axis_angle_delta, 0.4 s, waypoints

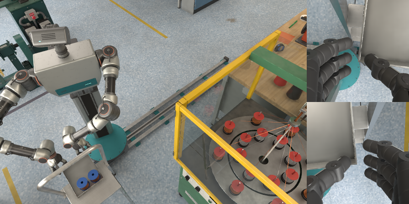R 443 -290 829, 23 -3 -97, 29 -95 10, 17, tips 0 -19 145, 23 16 146, 0 16 146, -23 16 146. L 383 -101 830, 16 16 -97, 33 -94 -10, 16, tips 0 18 145, 23 -16 147, 0 -16 147, -23 -16 147. Base. Camera 1235 162 2277, -59 18 -79, 36 93 -5

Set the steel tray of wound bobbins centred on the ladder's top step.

right position: -2.9 -1.0 -2.0; rotation: -0.51 0.86 0.04 0.2; gripper: 1.6; thumb: 0.0 0.1 0.0; index: 0.0 0.1 0.0; middle: 0.0 0.1 0.0; ring: 0.0 0.0 0.0
left position: -2.9 -1.0 -2.1; rotation: 0.63 0.76 0.16 0.2; gripper: 1.6; thumb: 0.0 0.0 0.0; index: 0.0 0.0 0.0; middle: 0.0 0.0 0.0; ring: 0.0 0.0 0.0
base: 0.0 0.0 0.0
